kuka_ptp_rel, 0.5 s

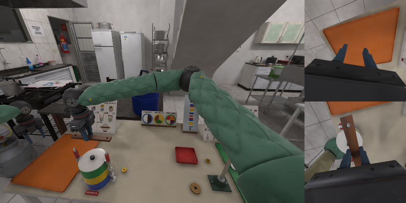R joints 101 10 -97 102 -81 83 19, 643 200 294, 0 0 -100, 95 -32 0, 25. L joints 95 64 -104 87 92 -80 -115, 819 557 181, -1 0 -100, 66 -75 0, 48. Torso joints 701. Base. Camera 155 -13 710, 87 -20 -46, -22 -98 1

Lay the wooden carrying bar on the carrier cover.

R: PTP_REL {A1 -1.39, A2 -1.09, A3 -1.01, A4 2.39, A5 -2.06, A6 -1.84, A7 3.04}
R: GRIP(0.5)
